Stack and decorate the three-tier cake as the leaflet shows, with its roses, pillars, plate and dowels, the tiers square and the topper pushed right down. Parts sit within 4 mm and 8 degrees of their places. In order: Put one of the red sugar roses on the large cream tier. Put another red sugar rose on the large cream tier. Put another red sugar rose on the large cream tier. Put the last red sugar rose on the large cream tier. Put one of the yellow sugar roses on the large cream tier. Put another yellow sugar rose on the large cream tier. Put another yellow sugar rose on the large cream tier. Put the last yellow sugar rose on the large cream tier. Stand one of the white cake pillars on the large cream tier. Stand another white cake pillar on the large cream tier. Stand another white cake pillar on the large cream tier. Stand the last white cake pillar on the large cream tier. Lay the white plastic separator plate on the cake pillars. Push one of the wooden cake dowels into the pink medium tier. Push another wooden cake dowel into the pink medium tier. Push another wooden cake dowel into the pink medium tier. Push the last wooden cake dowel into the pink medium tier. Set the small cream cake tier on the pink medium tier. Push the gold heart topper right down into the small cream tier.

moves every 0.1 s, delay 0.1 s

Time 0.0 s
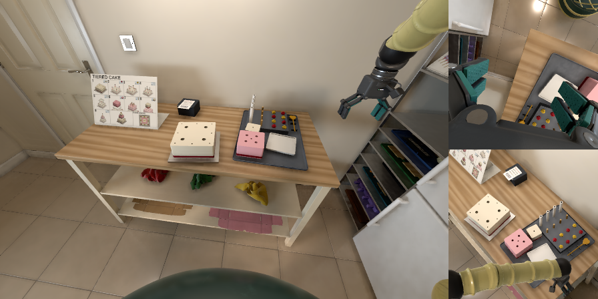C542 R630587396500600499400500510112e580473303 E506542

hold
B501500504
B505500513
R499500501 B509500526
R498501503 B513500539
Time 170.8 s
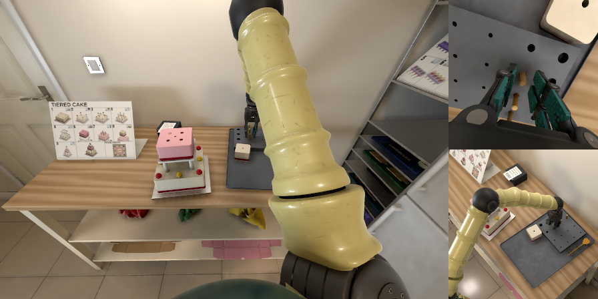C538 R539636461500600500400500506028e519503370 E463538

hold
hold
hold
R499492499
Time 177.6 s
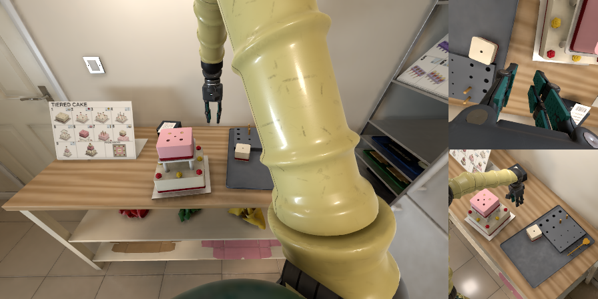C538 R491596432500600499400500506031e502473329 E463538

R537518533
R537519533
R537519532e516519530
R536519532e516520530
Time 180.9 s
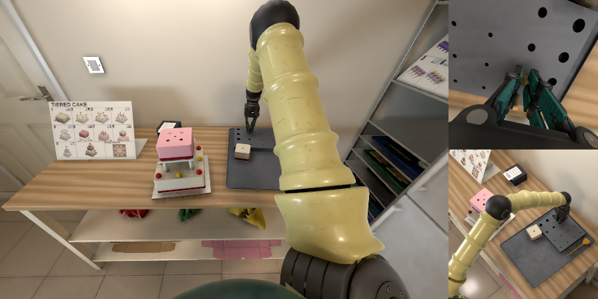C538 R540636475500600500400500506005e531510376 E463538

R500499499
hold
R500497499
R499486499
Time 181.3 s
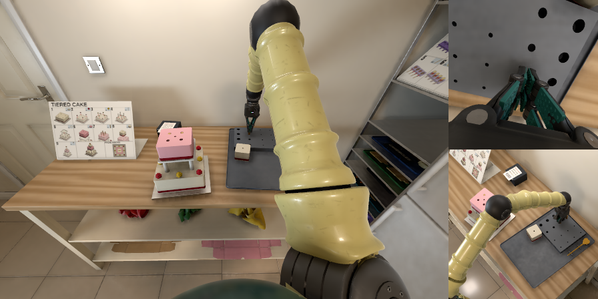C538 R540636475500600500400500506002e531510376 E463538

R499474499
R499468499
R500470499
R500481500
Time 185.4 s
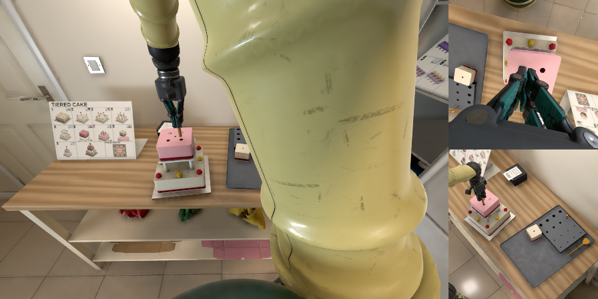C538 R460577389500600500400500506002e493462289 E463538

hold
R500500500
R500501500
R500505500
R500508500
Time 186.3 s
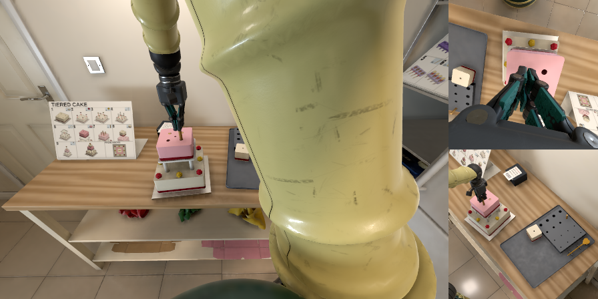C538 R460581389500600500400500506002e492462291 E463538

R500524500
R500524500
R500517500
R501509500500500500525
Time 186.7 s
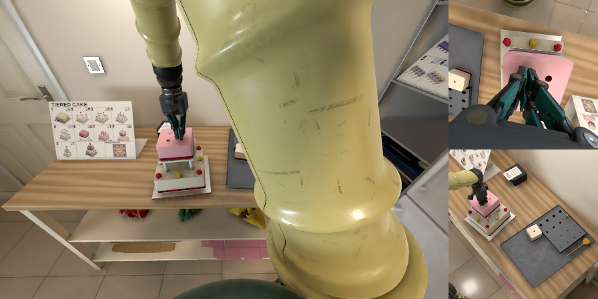C538 R460590389500600500400500506002e490464295 E463538

R501504499
hold
hold
hold
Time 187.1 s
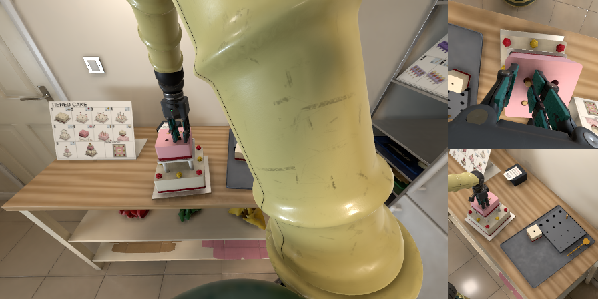C538 R460593389500600500400500506031e490465296 E463538

hold
hold
hold
hold
R501492502
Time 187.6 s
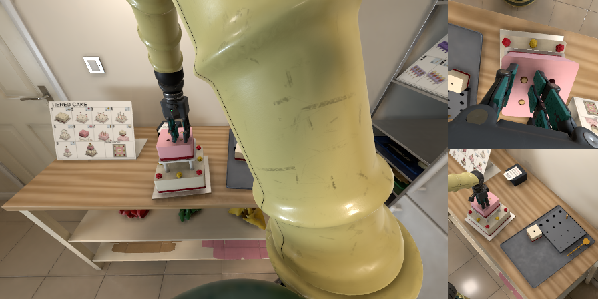C538 R460593389500600500400500506031e490465297 E463538

R504485506
R514487516
R523493528
R530500538
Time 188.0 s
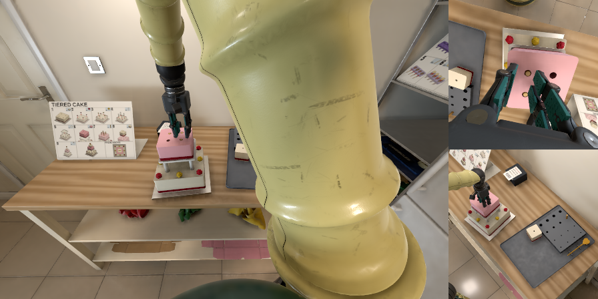C538 R463588393500600500400500506031e493464298 E463538

R534505542
R535508542
R534509541
R534510542
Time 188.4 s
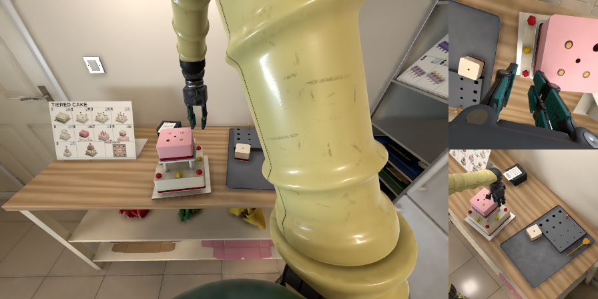C538 R477590410500600499400500506031e500466313 E463538

R534512542e513513536
R534513542
R533513541
R533514541
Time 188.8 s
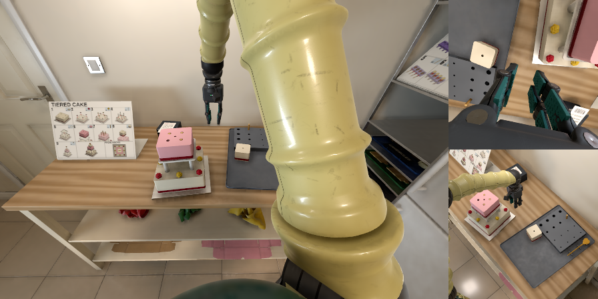C538 R492595429500600499400500506031e507471330 E463538

R533515541
R533516541
R533517541
R533517541
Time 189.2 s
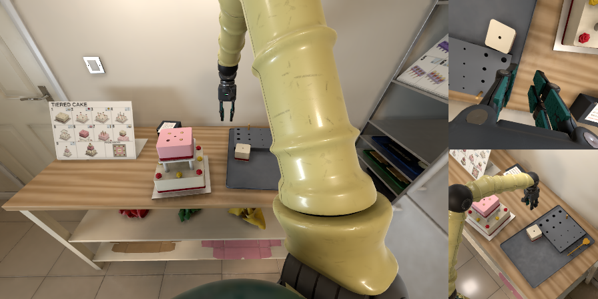C538 R507601447500600499400500506031e515480346 E463538

R533518541
R532519540
R531520540
R531521539
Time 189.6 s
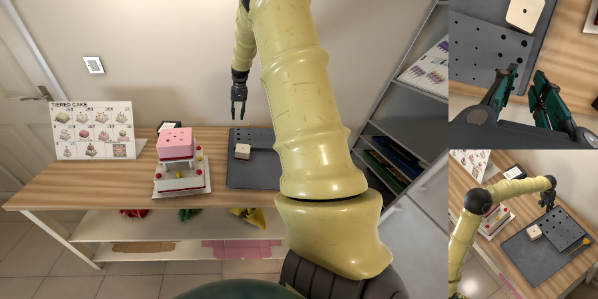C538 R521610465500600499400500506031e524492361 E463538

R531523538
R529526537
R526529534
R517528523
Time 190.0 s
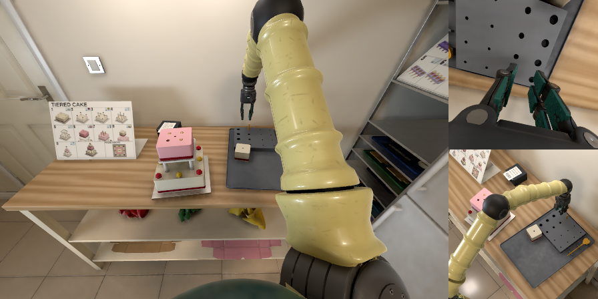C538 R535620482500600499400500506031e532508375 E463538

R508522511
R502511503
R499502500
hold
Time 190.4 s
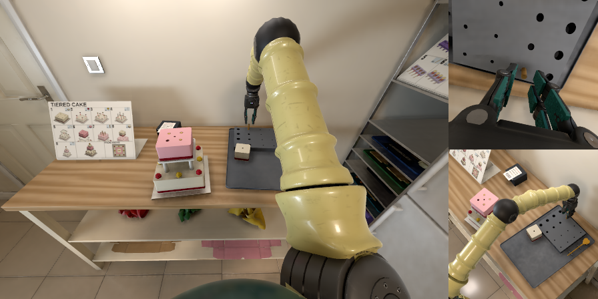C538 R541630489500600499400500507031e535518381 E463538

hold
R500507499
R500514499
R499515499
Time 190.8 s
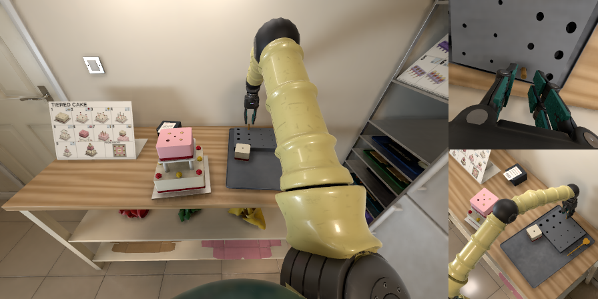C538 R541631489500600500400500506031e535518382 E463538

R499512499
R500507499
hold
hold
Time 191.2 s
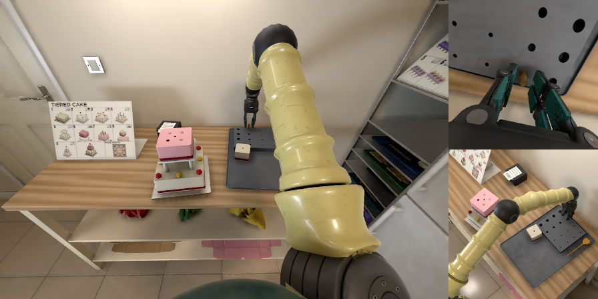C538 R541637489500600500400500506031e535521383 E463538

R499499499500500500469
hold
hold
hold
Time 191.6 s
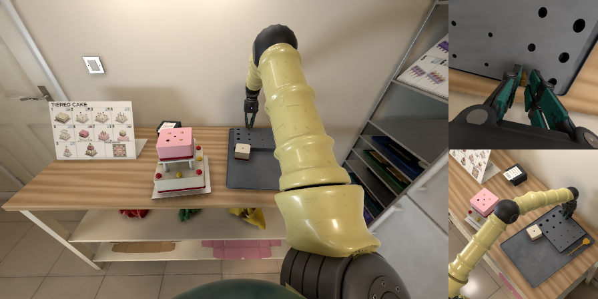C538 R541637489500600500400500506006e535521383 E463538

R500497499
R500486499
R499474500e497488493
R499467499e496486492
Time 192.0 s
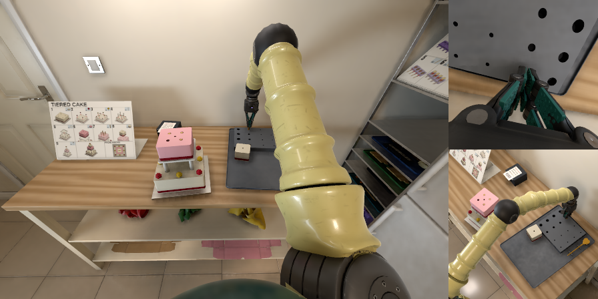C538 R541635489500600500400500506002e536520382 E463538

R499469499
R500481499
R500494500
hold
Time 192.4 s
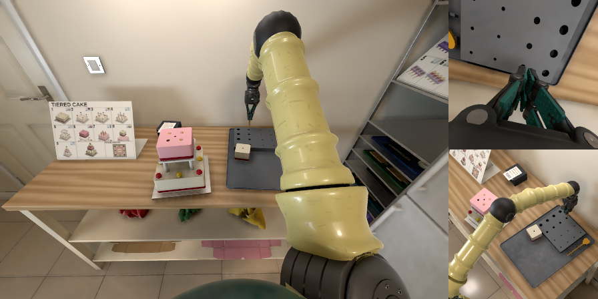C538 R541623489500600500400500506002e535514380 E463538

hold
hold
hold
R500498499
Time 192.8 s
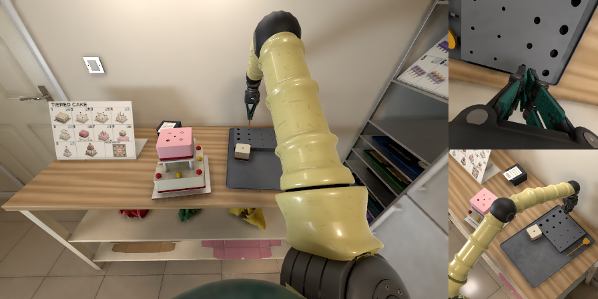C538 R541623489500600500400500506002e535515380 E463538

R500498498
hold
hold
R499499500
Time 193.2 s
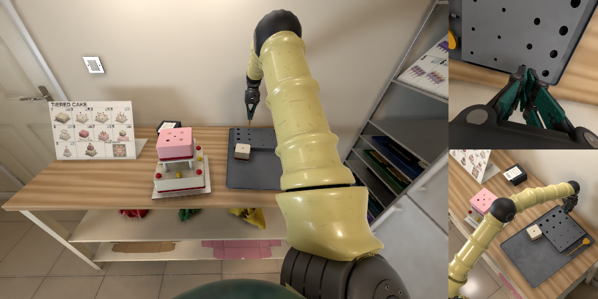C538 R541622489500600500400500506002e535514379 E463538

hold
R496495495
R489488487
R480479478
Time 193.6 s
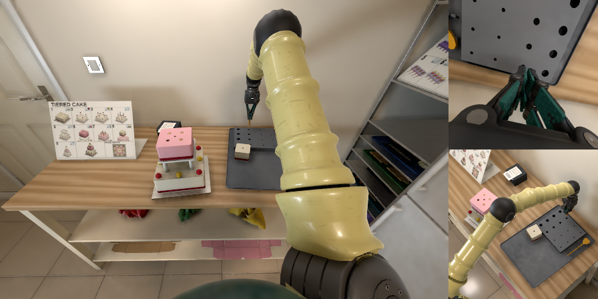C538 R540622488500600500400500506002e534513378 E463538

R473473471
R469471466
R468473464
R468474464
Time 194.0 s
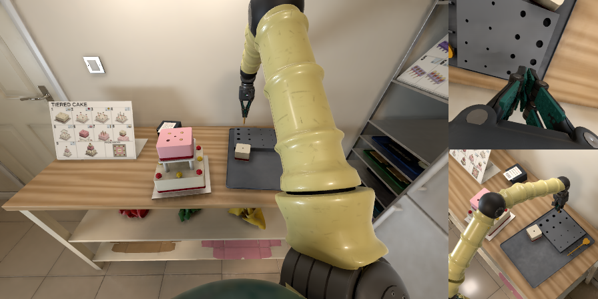C538 R529612477500600501400500506002e528499369 E463538

R467475464
R466475464
R465476463
R465477463
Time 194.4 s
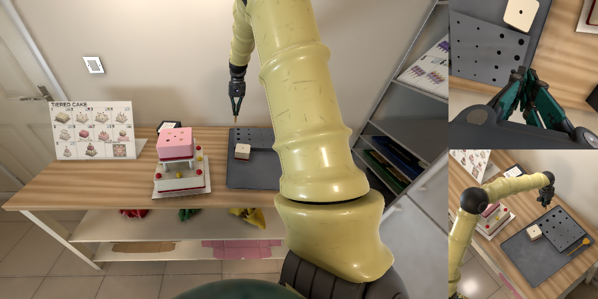C538 R515601461500600501400500506002e520486355 E463538

R466478463
R465479463
R465480463
R465480463
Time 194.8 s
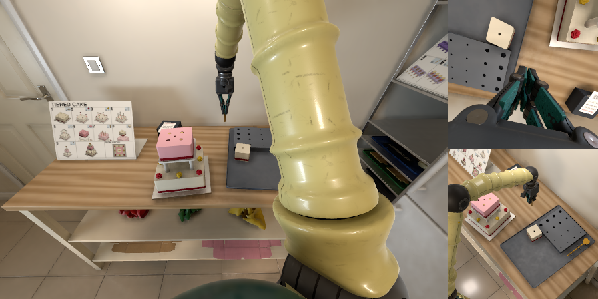C538 R500592445500600501400500506002e512476339 E463538

R464481463
R465481463e481487464
R464482462e481488463
R464483461e483490464
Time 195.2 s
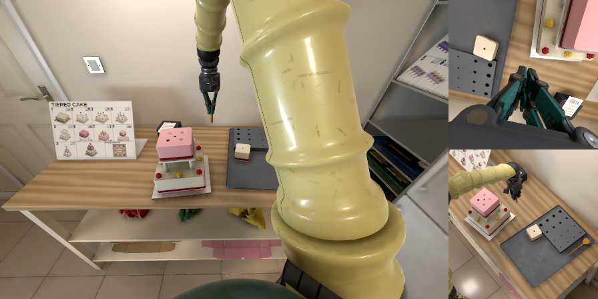C538 R485583428500600501400500506002e504469323 E463538

R464484462e485491464
R464485462e485492464
R464486461e486494465
R464487461e486495465
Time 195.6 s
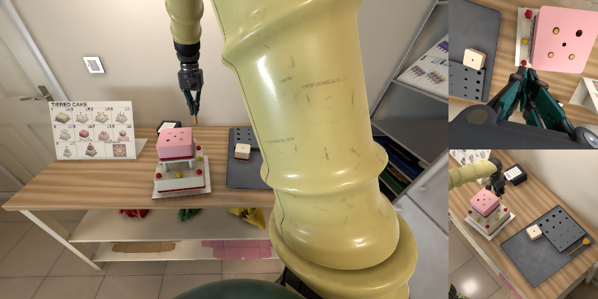C538 R469576412501600501400500506002e497465307 E463538

R463489461e486497466
R465494463
R469500467e498497480
R477506476e506496493
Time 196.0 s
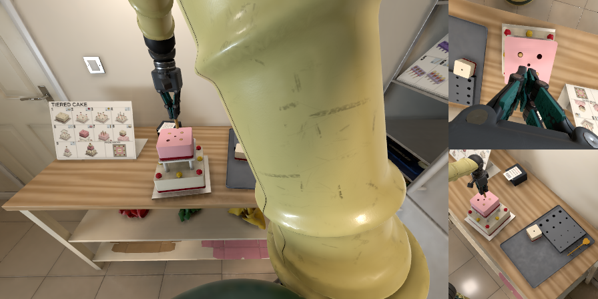C538 R454572395501600501400501506002e490463292 E463538

R488512488
R495512496
hold
hold
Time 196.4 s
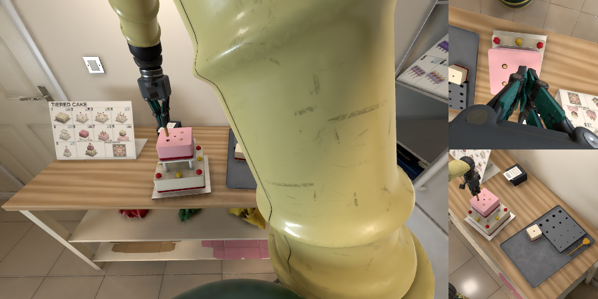C538 R447576388501600500400501506002e491463290 E463538

hold
R500500500
hold
hold
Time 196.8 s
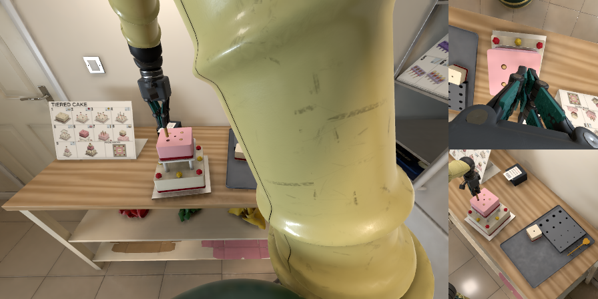C538 R447576388500600500400500506002e491463290 E463538

R500501500
hold
hold
R500500500
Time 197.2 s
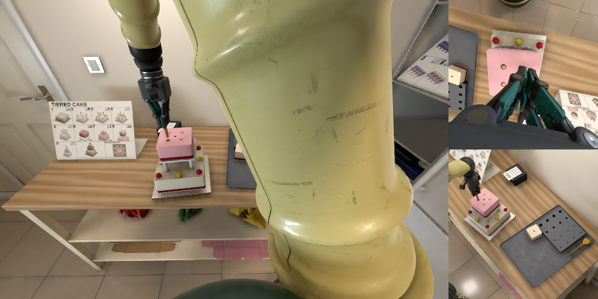C538 R447577388500600500400500506002e491463290 E463538

hold
hold
R500503500
R500506499
R499508499
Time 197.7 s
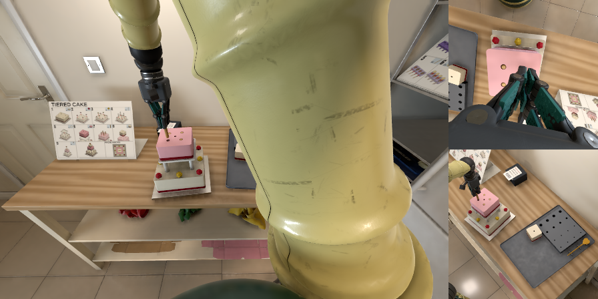C538 R447578388500600500400500506002e490463291 E463538

R500509500
R500511500
R500514500
R501519500
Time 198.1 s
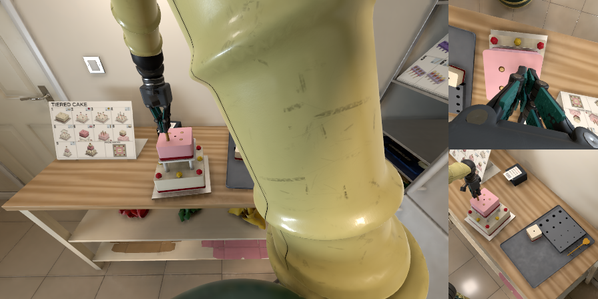C538 R447582388500600500400500506002e489464292 E463538

R501522500
R502519501
R502514501
R501508500
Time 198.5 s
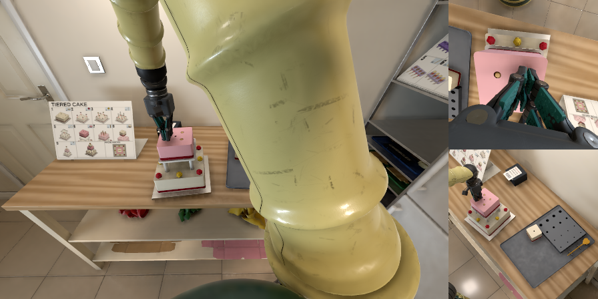C538 R448591388500600500400500506002e488466296 E463538

R501504500500500500525
hold
R500501500
hold
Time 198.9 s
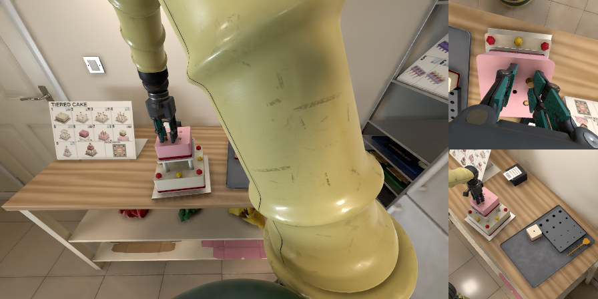C538 R448593388500600500400500506031e487466298 E463538

hold
hold
R500499500
hold
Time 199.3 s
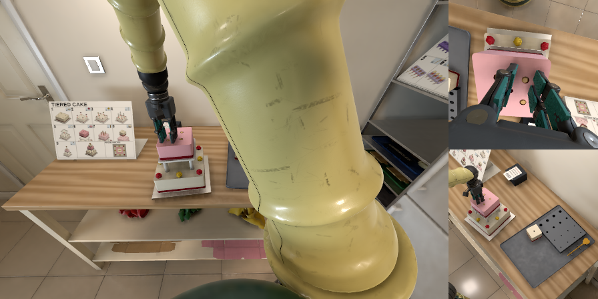C538 R448593388500600500400500506031e487466298 E463538

hold
R502491500
R506482503
R516481509
R528488515500501500540
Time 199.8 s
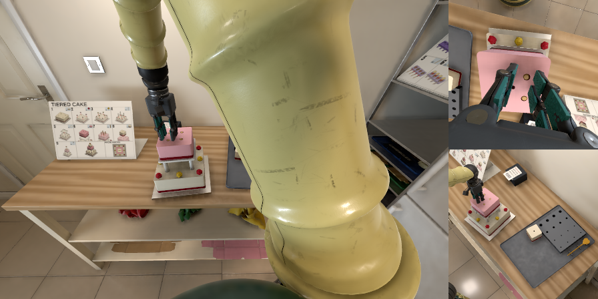C538 R449589389500600500400500506031e489465296 E463538

R538497521500501500540
R544503524500500500540
R546507524500500500538
R546511524500501500500
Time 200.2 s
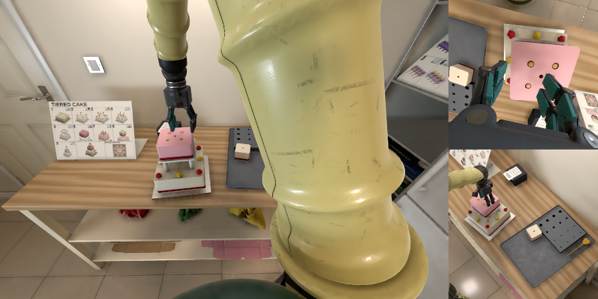C538 R465586397500600500400500507073e498463302 E463538

R545514524
R544516524501501499500
R543518523501501499500
R542520522
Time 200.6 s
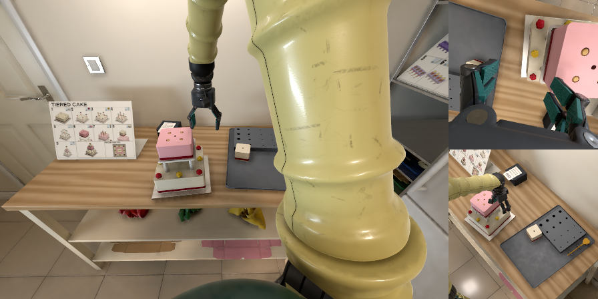C538 R485592408499600500400499508090e508463314 E463538

R542522523
R542524523500501499500
R540525521
R538527520501501499500
